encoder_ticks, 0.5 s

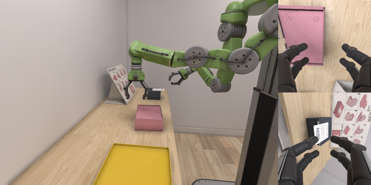R joints 74 -11 20 106 91 -112 -24, 383 -504 153, 84 1 -54, 54 1 84, 25, tips 18 -21 146, 18 21 147, -18 21 146, -18 -21 146. L joints -21 33 48 20 136 126 -19, 614 -8 157, 0 0 -100, 100 7 0, 74, tips 19 45 146, 18 -45 146, -18 -45 147, -18 45 146. Torso joints 730. Base. Camera 497 867 418, 11 -96 -26, -99 -12 1
2887,1926,2274,3259,3083,773,1776,25,18,-21,146,18,21,147,-18,21,146,-18,-21,146,1809,2423,2598,2274,3590,3481,1827,74,19,45,146,18,-45,146,-18,-45,147,-18,45,146,730,0,0,2048

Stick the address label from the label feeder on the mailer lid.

2881,1963,2145,3120,3141,1007,1452,25,18,-21,146,18,21,147,-18,21,146,-18,-22,146,1809,2424,2598,2274,3591,3480,1828,34,19,27,146,18,-27,146,-18,-26,147,-18,26,146,730,0,0,2048
